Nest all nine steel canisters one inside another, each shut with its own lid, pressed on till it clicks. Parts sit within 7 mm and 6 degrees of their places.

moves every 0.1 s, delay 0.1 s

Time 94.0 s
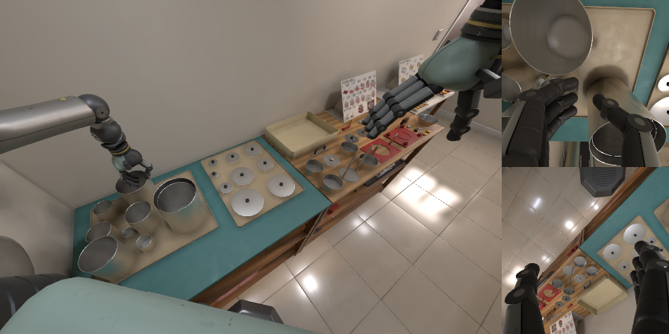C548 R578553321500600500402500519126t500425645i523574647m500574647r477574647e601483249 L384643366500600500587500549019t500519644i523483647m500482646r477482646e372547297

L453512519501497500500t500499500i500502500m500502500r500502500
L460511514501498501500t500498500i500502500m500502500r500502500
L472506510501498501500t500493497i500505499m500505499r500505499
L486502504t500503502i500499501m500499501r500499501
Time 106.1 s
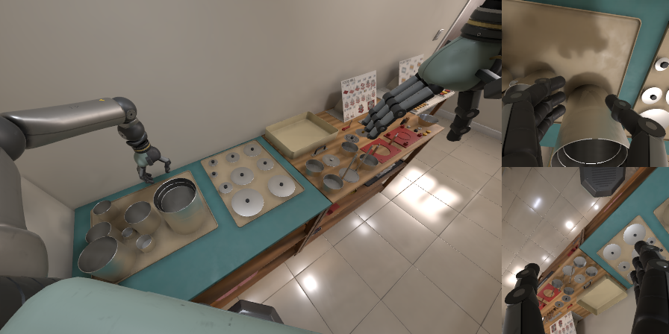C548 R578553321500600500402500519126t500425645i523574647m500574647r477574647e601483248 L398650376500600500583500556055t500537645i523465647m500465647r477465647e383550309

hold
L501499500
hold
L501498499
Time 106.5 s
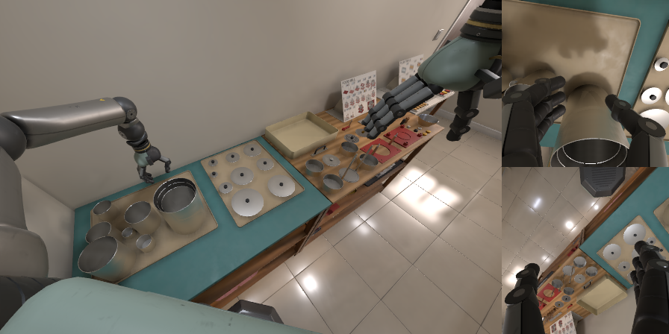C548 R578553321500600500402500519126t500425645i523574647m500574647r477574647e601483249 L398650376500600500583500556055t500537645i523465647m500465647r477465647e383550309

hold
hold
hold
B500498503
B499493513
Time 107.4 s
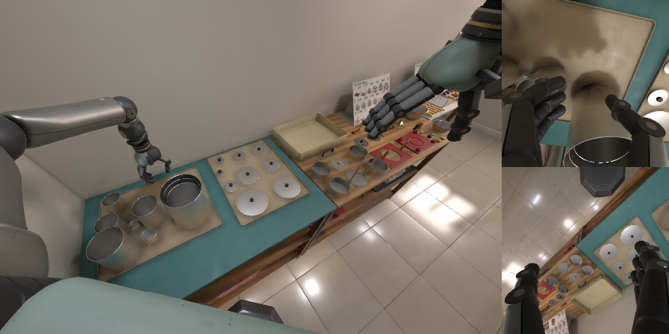C548 R578553321500600500402500519126t500425645i523574647m500574647r477574647e602483248 L399650376500600500583500556055t500537645i523465647m500465647r477465647e384549309

B498467566
B499464572
B499464572
B499465572
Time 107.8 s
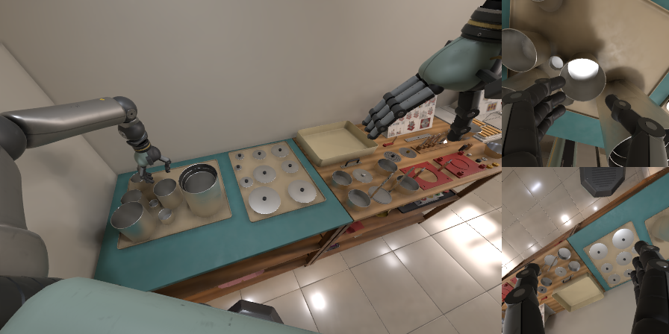C548 R578553321500600500402500519126t500425645i523574647m500574647r477574647e601483249 L398649377500600500583500556055t500537645i523465647m500465647r477465647e384549310

B499467567
B499472557
B498476549
B498482537
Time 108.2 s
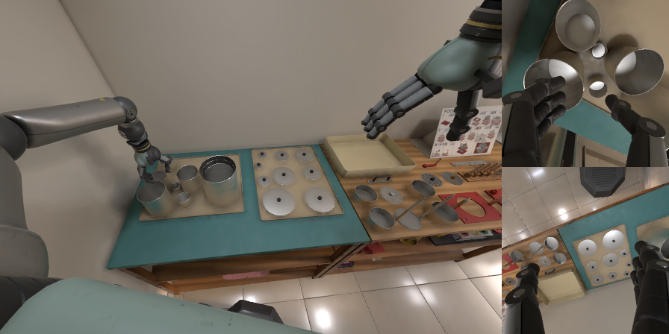C548 R577553321500600500402500519126t500425645i523574647m500574647r477574647e600483249 L398650377500600500583500556055t500537645i523465647m500465647r477465647e383550309

B499489523
B500495511
hold
hold
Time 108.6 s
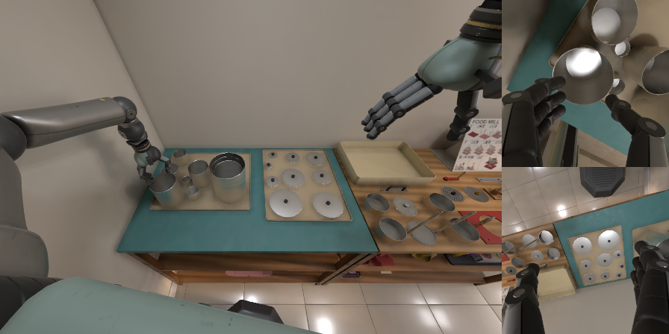C548 R577553321500600500402500519126t500425645i523574647m500574647r477574647e600483249 L398649377500600500583500556055t500537645i523465647m500465647r477465647e383550310

hold
hold
hold
hold
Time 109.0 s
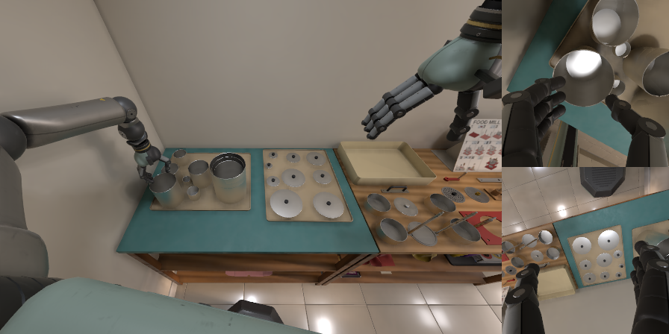C548 R578553321500600500402500519126t500425645i523574647m500574647r477574647e601483248 L398650376500600500583500556055t500537645i523465647m500465647r477465647e384549309

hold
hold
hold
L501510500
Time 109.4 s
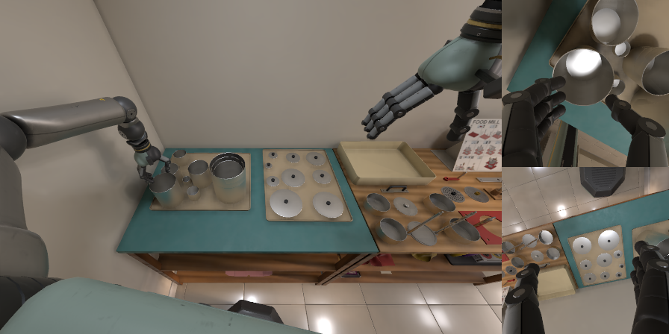C548 R577553321500600500402500519126t500425645i523574647m500574647r477574647e601483249 L398649377500600500583500556055t500537645i523465647m500465647r477465647e383549309

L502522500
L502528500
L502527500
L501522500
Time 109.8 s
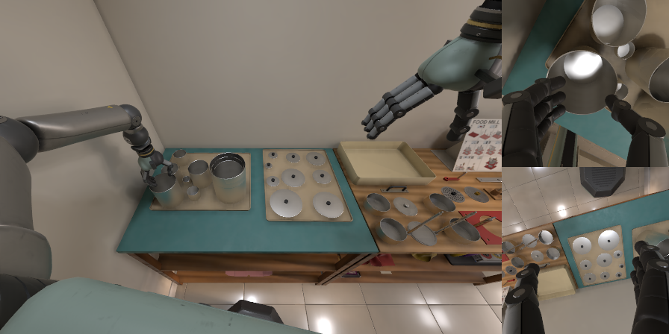C548 R577553321500600500402500519126t500425645i523574647m500574647r477574647e601483249 L398658377500600500583500556055t500537645i523465647m500465647r477465647e386553311

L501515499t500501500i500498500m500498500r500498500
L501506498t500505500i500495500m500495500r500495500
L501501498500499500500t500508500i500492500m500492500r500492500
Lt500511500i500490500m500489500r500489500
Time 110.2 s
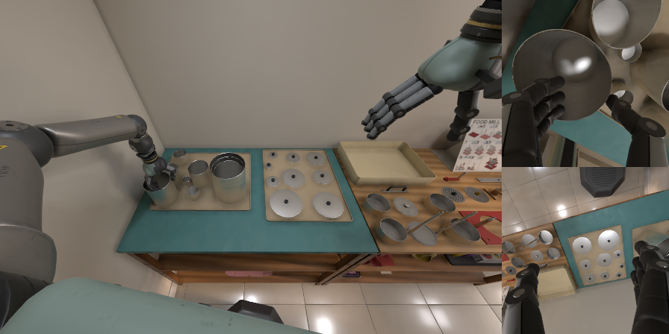C548 R577553321500600500402500519126t500425645i523574647m500574647r477574647e601483248 L399665377500600500583500556058t500538645i523463647m500463647r477463647e387557312

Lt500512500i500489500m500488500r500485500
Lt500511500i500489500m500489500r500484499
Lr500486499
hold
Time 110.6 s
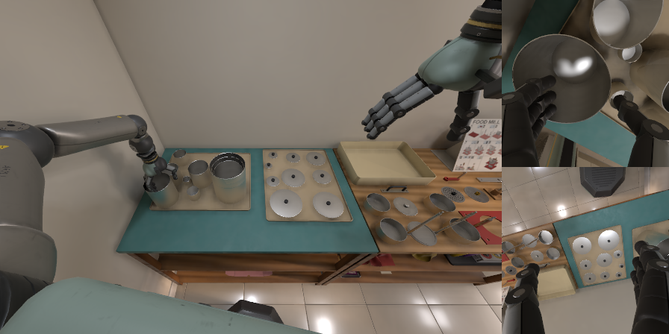C548 R577553321500600500402500519126t500425645i523574647m500574647r477574647e601483248 L398665378500600500582500557083t500551645i523450647m500450647r477448647e388557313

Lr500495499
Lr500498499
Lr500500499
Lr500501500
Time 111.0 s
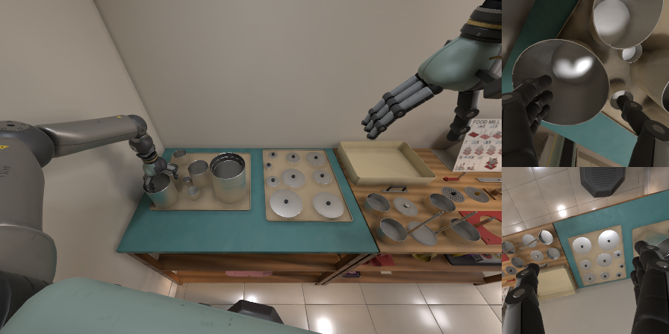C548 R577553321500600500402500519126t500425645i523574647m500574647r477574647e601483248 L398665377500600500582500557090t500554645i523447647m500447647r477441646e388557313

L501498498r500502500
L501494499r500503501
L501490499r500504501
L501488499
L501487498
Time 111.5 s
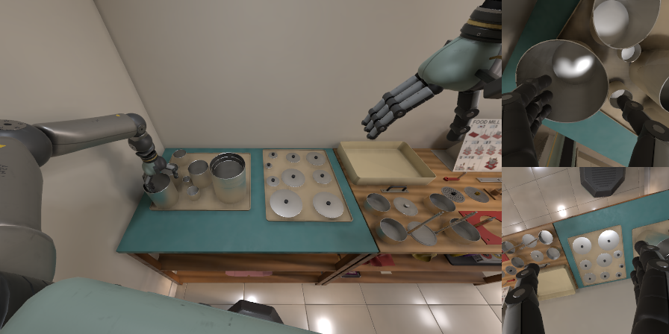C548 R577553321500600500402500519126t500425645i523574647m500574647r477574647e601483248 L398664377500600500582500557090t500554645i523447647m500446647r477444646e387556312

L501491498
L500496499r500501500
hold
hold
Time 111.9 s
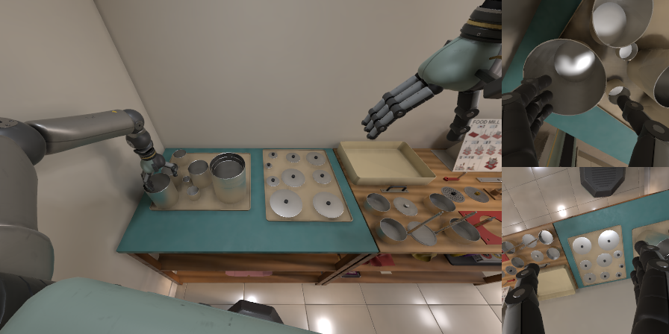C548 R577553321500600500402500519126t500425645i523574647m500574647r477574647e601483249 L398660377500600500582500557091t500555645i523447647m500446647r477446647e386555312

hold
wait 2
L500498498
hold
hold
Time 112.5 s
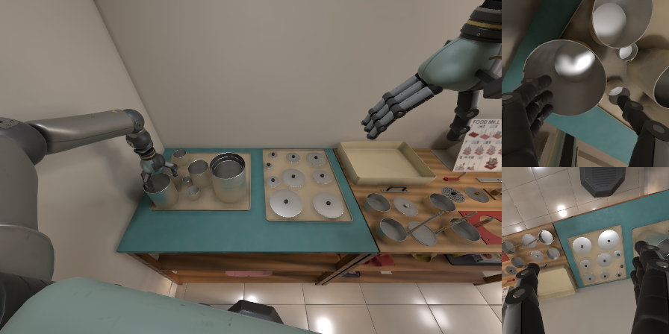C548 R577553321500600500402500519126t500425645i523574647m500574647r477574647e601483248 L398660377500600500582500557091t500555645i523447647m500446647r477446647e386555312

L501499498
hold
L499497498t500497500i500503500m500502500r500503500
L495493498t500494500i500506500m500506500r500507500
L492492498t500491500i500509500m500509500r500510500
L491495498t500490500i500511500m500511500r500511500
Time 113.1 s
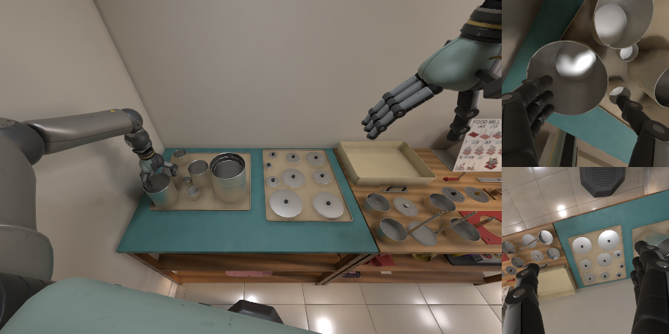C548 R577553321500600500402500519126t500425645i523574647m500574647r477574647e601483248 L397659377500600500582500557087t500553645i523449647m500449647r477449647e386554311

L490498498i500511500m500511500r500511500
L490498498t500494500i500505500m500505500r500505500
L493498497t500495500i500505500m500504500r500505500
Lt500494500i500504500m500504500
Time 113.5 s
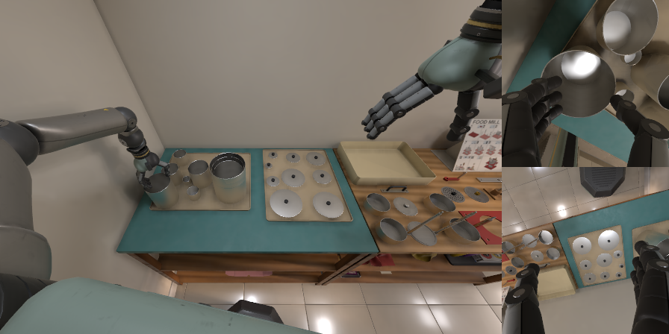C548 R578553321500600500402500519126t500425645i523574647m500574647r477574647e601483249 L393658377500600500582500557066t500544645i523461647m500460647r477461647e385554310

L500499498t500496499i500506499m500507499r500506499
Lt500500499i500501500m500501500r500501500
Lt500498500m500501500r500501500
L501504499i500499500m500499500r500499500
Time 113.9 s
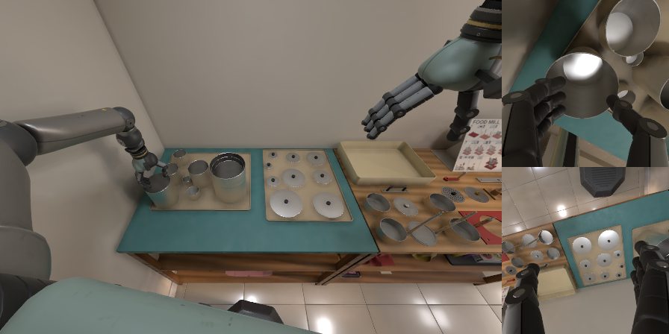C548 R578553321500600500402500519126t500425645i523574647m500574647r477574647e601483249 L392658377500600500582500557057t500539645i523465646m500465647r477465646e384554310

L501513498
L501517498501500500500
L501514499
L501509499t500503500i500496500m500496500r500496500
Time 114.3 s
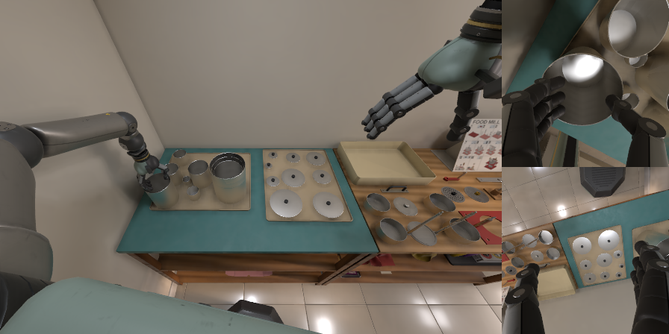C548 R578553321500600500402500519126t500425645i523574647m500574647r477574647e601483249 L392663377500600500582500557056t500538645i523464646m500464647r477464646e385557310

Lt500507500i500493500m500493500r500493500
Lt500510500i500490500m500490500r500490500
Lt500515500i500487500m500489500r500486500
Lt500521499i500482500m500488500r500481500
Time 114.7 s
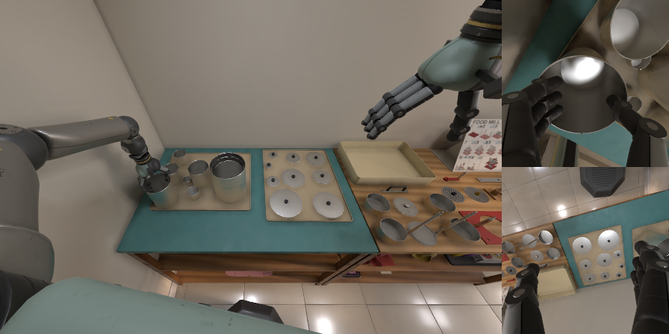C548 R578553321500600500402500519126t500425645i523574647m500574647r477574647e601483249 L392666377500600500582500557064t500539645i523460646m500458647r477461646e385558311

Lt500524498i500480499r500479499
Lt500527497i500479498r500478498
Lt500531497i500478497m500495499r500477497
Lt500534496i500477497m500495499r500475497
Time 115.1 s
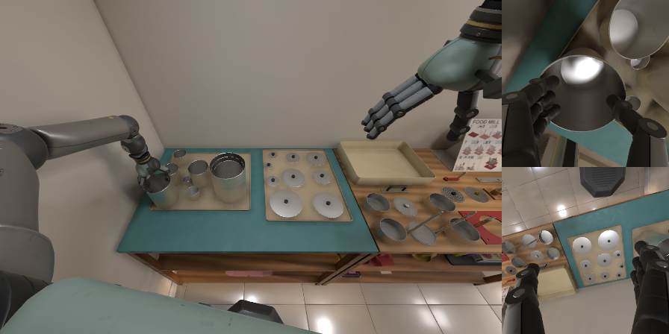C548 R577553321500600500402500519126t500425645i523574647m500574647r477574647e601483249 L392665377500600500582500557072t500539645i523456648m500450647r477457647e385558311

Lt500537495i500476496m500495499r500474496
Lt500540493i500474495m500494499r500472495
Lt500541492i500473495r500471495
Lt500543491i500472494m500494499r500469494
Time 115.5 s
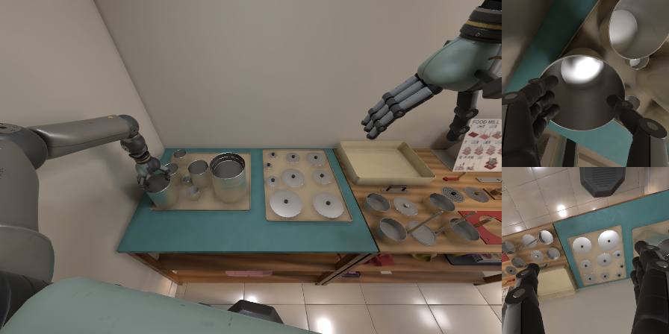C548 R578553321500600500402500519126t500425645i523574647m500574647r477574647e601483249 L392665377500600501582500557073t500540645i523455648m500449647r477455647e385557311

Lt500544490i500470494r500468493
Li500469493m500494499r500467492
Lt500544490i500468493r500466492
Li500467493m500494500r500465492
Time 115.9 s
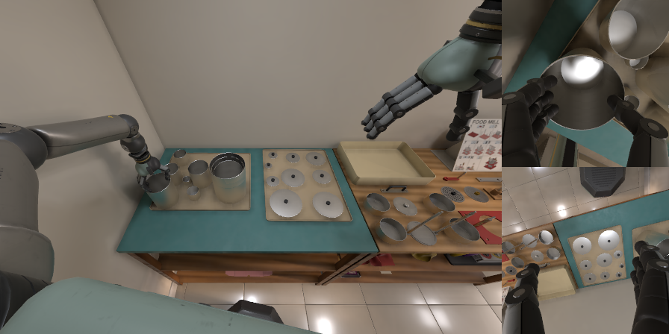C548 R578553321500600500402500519126t500425645i523574647m500574647r477574647e601483249 L391664378500600501582500557075t500540645i523453647m500448646r477454647e385557312

Li500467492m500494500r500464491
Li500466492r500464491
Lt500545491i500466491r500463490
Li500465490r500462489
Lt500546491i500464490
Li500464489m500496499r500461488
Li500463489r500460487
Lt500547491m500497499
Li500462488r500459486
Li500461488r500458486
Lt500548491m500498500
Li500460487r500457486
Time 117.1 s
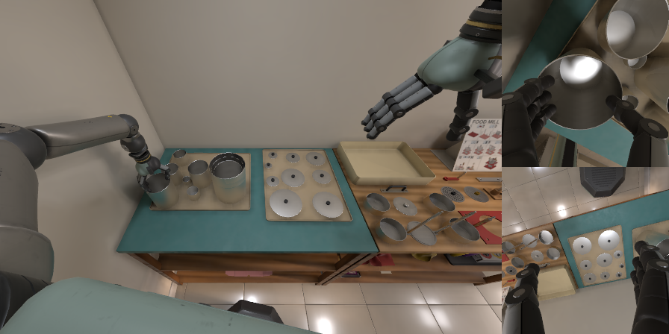C548 R577553321500600500402500519126t500425645i523574647m500574647r477574647e600483249 L392664378501600501582499557076t500538644i523450647m500444646r477450647e385557311

Lt500549491r500456485
Li500459486m500499500
Li500459486r500455484
Lt500550490i500458486m500501500
Lr500455483
Lt500551490i500458485m500502500
Li500457485
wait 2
L498504496t500552489i500456484
L498501496t500553489
L498499496
L498496496
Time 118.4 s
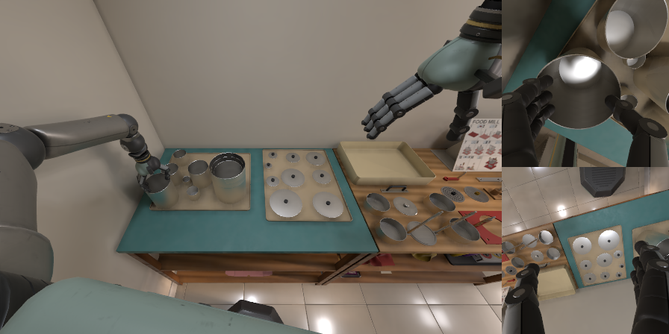C548 R577553321500600500402500519126t500425645i523574647m500574647r477574647e600483249 L392664378501600501582499557073t500537644i523448647m500446646r477448647e385557311

L499492496t500553489
L500489497t500554489r500457484
L501490499
hold
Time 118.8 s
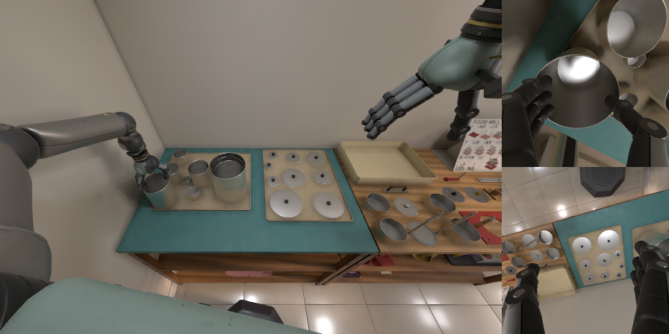C548 R578553321500600500402500519126t500425645i523574647m500574647r477574647e601483248 L392662376501600501582499557073t500537644i523447647m500446646r477447646e384556309

Lt500554488
L501498498500500501500
hold
hold
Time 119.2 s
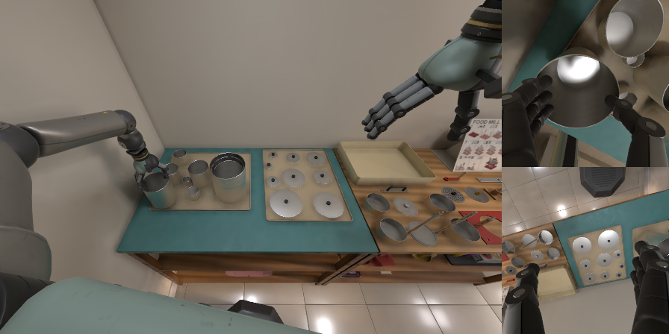C548 R578553321500600500402500519126t500425645i523574647m500574647r477574647e601483248 L392661377500600500582500557073t500537645i523447647m500446646r477447646e384555310

Lr500458485
L501496499
L504486499
L508475499501500499500
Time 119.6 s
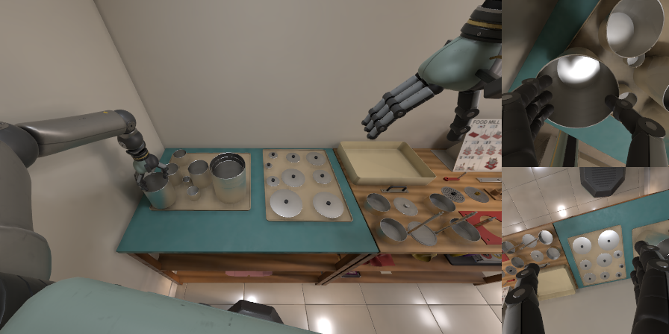C548 R578553321500600500402500519126t500425645i523574647m500574647r477574647e601483248 L392660377500600500582500557073t500537645i523447647m500446646r477447647e384555310

L518465501
L527461502501500499500
L534458504501501499500e507480505
L536457504501501499500
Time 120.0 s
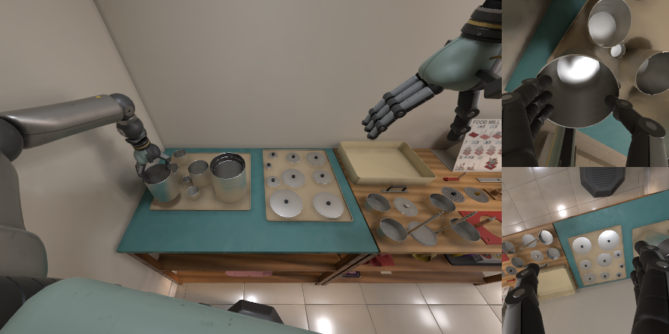C548 R578553321500600500402500519126t500425645i523574647m500574647r477574647e601483248 L401645378502600502582497557073t500537645i523447647m500446646r477447647e383550308

L537457504501500499500
L536458504r500459485e515478509
L535459504500500499500e520473511
L536458504500501499500e523469510
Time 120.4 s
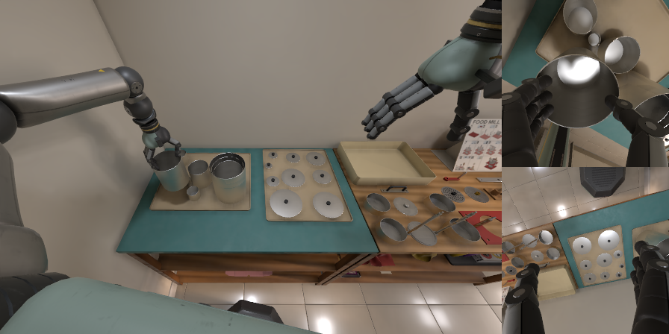C548 R577553321500600500402500519126t500425645i523574647m500574647r477574647e601483248 L416627381503600504582495556073t500537645i523447647m500446646r477447646e386540310

L537459503e527469511
L537461503e529472511
L538470504e530479512
L540481505e533483513
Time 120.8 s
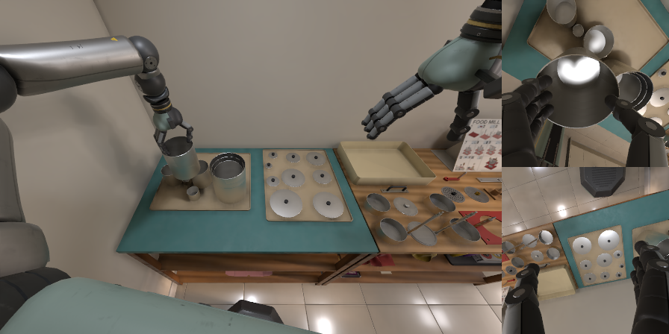C548 R577553321500600500402500519126t500425645i523574647m500574647r477574647e601483248 L432610383504600504583495556073t500537645i523447647m500446646r477447646e396527314

L546491506500501500500e537488515
L550497506
L553499507r500459486
L552499506
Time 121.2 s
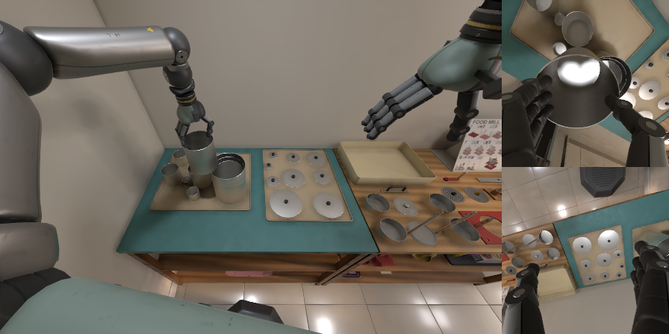C548 R577553321500600500402500519126t500425645i523574647m500574647r477574647e601483248 L453607386503600504583495555073t500537645i523447647m500446646r477447646e411522319

L546498504500501500500
L536498503
L523500502
L511502500
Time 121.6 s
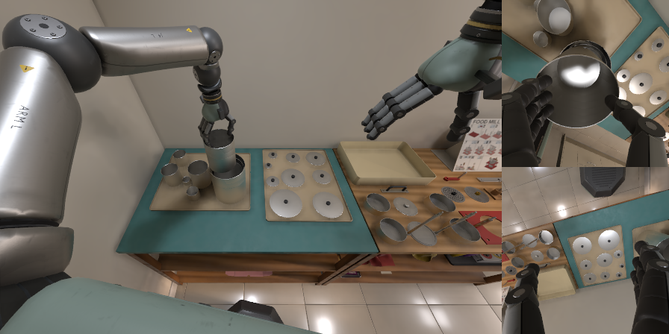C548 R577553321500600500402500519126t500425645i523574647m500574647r477574647e600483248 L471607389503600503584495555073t500537645i523447647m500446646r477447647e426523324

L503501499
hold
hold
hold
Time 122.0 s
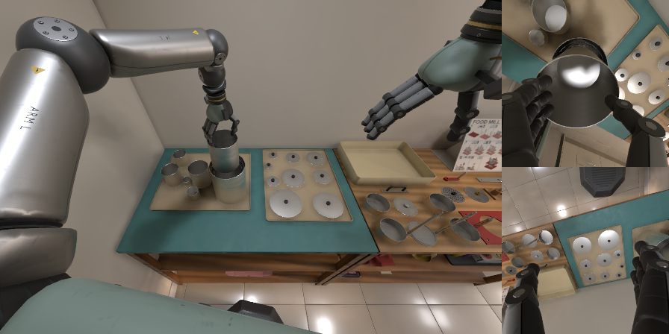C548 R577553321500600500402500519126t500425645i523574647m500574647r477574647e601483248 L473608389504600504584495555073t500537645i523447647m500446646r477447647e429524325

Lr500459485
L501500498
L501507498499500500500
L501515498
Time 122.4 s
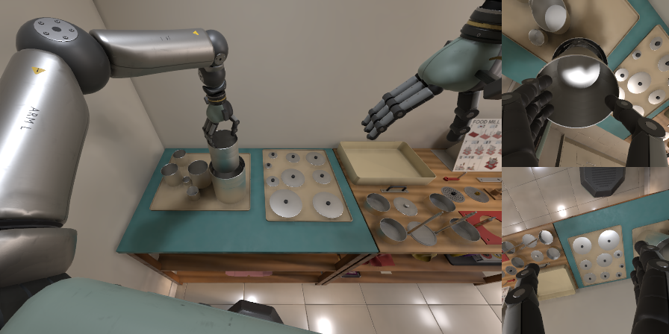C548 R577553321500600500402500519126t500425645i523574647m500574647r477574647e601483248 L473609389504600504584495555073t500537645i523447647m500446646r477447647e429524325

L500519499499500500500
L501520500499500500500
L501520499499500500500
L501519498
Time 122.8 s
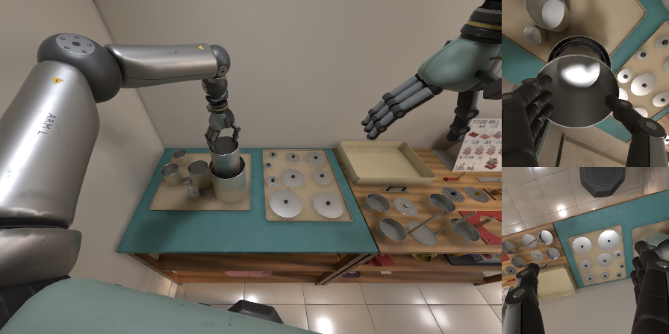C548 R577553321500600500402500519126t500425645i523574647m500574647r477574647e601483248 L474618390504600501584496555073t500537645i523447647m500446646r477447647e431528327

L500521498
L499525497
L499535498
L499544498
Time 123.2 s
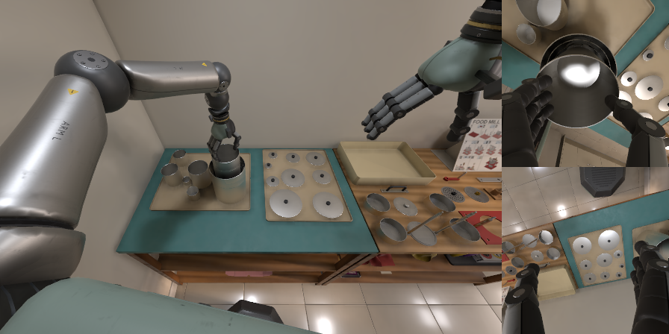C548 R577553321500600500402500519126t500425645i523574647m500574647r477574647e601483248 L474629390504600501584496555073t500537645i523447647m500446646r477447647e431534329

L500548498
L500546498
L500542498
L500537498
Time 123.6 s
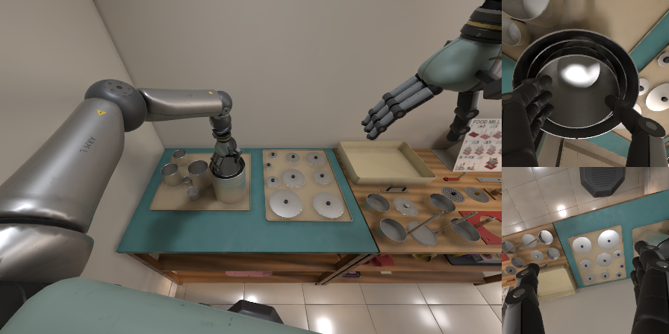C548 R577553321500600500402500519126t500425645i523574647m500574647r477574647e601483248 L474651389503600501584497555073t500537645i523447647m500446646r477447647e433547331

L499525498
L499512498
L500504498
hold
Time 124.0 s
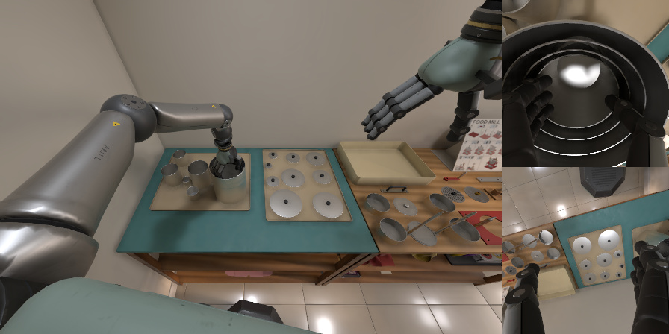C548 R577553321500600500402500519126t500425645i523574647m500574647r477574647e601483248 L474660390504600502584496555073t500537645i523447647m500446646r477447647e435554332

L499503498
hold
Lt500536496i500479494m500502500r500479495
L498503497t500518499i500498499m500506500r500499499
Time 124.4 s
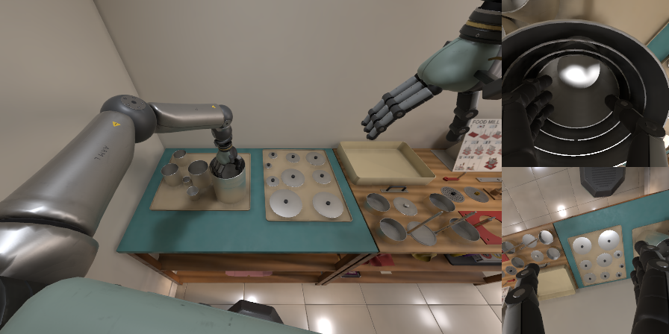C548 R577553321500600500402500519126t500425645i523574647m500574647r477574647e601483249 L474660390504600502584495555073t500537645i523447647m500446646r477447647e435554332

L497503496t500511500i500506500m500509500r500507500
L497502496t500505500i500509500m500511500r500510500
L497502496t500499500i500505500m500506500r500505500
Lt500501500i500505500m500505500r500505500
